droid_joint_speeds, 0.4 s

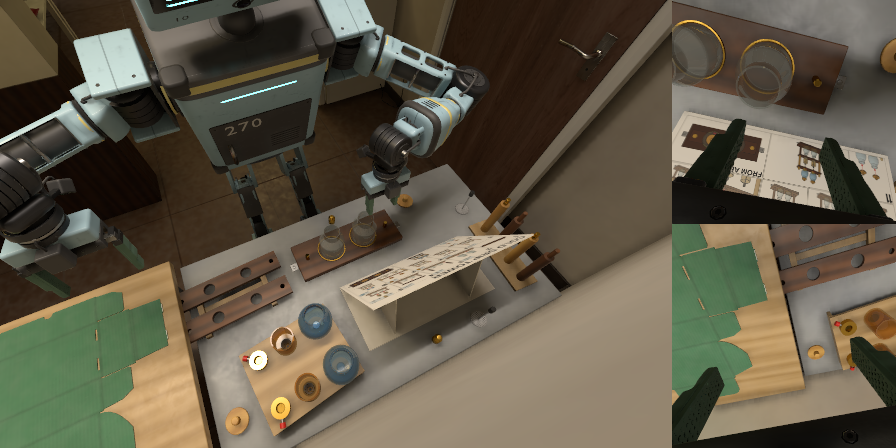R joints 93 75 -43 122 -87 110 -135, 401 -386 1104, 17 -1 -98, 0 100 -1, 110. L joints 88 53 -74 131 73 -96 75, 381 212 918, 8 0 -100, 0 100 0, 65. Torso joints 444. Base. Camera 755 -107 1604, -47 23 -86, 43 90 0

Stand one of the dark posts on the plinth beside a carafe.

[0.00, 0.00, 0.00, 0.00, 0.00, 0.00, 0.00, 0.00, 0.15, 0.35, 0.24, -0.34, 0.34, -0.04, -0.66, 0.55, 0.000, 0.000, 0.000, 0.000]
